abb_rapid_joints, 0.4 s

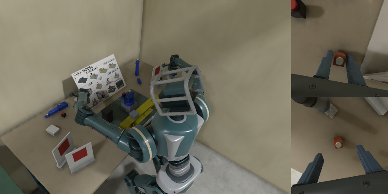R joints 102 49 -116 39 -72 86 -78, 549 -539 75, -1 -1 -100, 91 -41 0, 68. L joints 101 29 -123 60 -80 61 50, 653 282 26, 27 10 -96, 34 -94 0, 28. Torso joints 292. Base. Camera -337 567 1029, 55 -51 -65, -62 -78 9
T_ROB_R: MoveAbsJ [101.7,49.5,-116.0,39.3,-72.4,85.6,-78.5], vmax, fine, tool0;
T_ROB_R: g_MoveTo 68.3;
T_ROB_L: MoveAbsJ [101.1,28.6,-123.1,59.6,-80.1,60.5,49.6], vmax, fine, tool0;
T_ROB_L: g_MoveTo 28.2;
Set_torso [291.8];
Set_base [0.0,0.0,0.0];

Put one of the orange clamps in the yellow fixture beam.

T_ROB_R: MoveAbsJ [101.7,49.5,-116.0,39.3,-72.4,85.6,-78.4], vmax, fine, tool0;
T_ROB_L: MoveAbsJ [101.8,28.8,-123.0,60.1,-80.0,61.1,49.8], vmax, fine, tool0;
T_ROB_L: g_MoveTo 14.9;
Set_base [0.0,-0.1,0.0];
